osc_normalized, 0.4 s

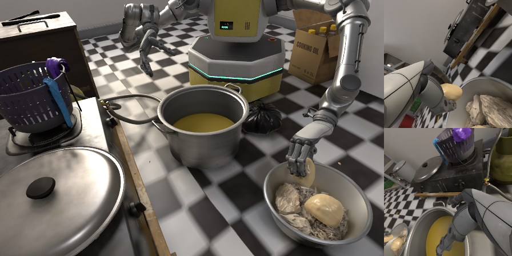R 558 -238 366, 38 78 -50, 69 -60 -41, 104, tips 9 -10 133, 25 112 135, 7 113 135, -11 113 131. L 870 289 198, 52 3 -85, -63 69 -36, 39, tips 14 -20 134, 24 -74 136, 6 -76 136, -11 -75 132. Camera 1409 136 742, -75 -24 -61, -26 96 -5

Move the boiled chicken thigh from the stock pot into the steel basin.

[0.000, 0.000, 0.000, 0.000, 0.000, 0.000, -1.00, 0.000, 0.000, 0.000, 0.000, 0.000, 0.000, 0.000, 0.000, 0.000, 0.000, 0.000, 0.000, 0.047, 0.062, -0.434, -0.005, -0.001, 0.036, 0.54, 0.000, 0.000, 0.000, 0.000, 0.000, 0.000, 0.000, 0.000, 0.000, 0.000, 0.000, 0.000]
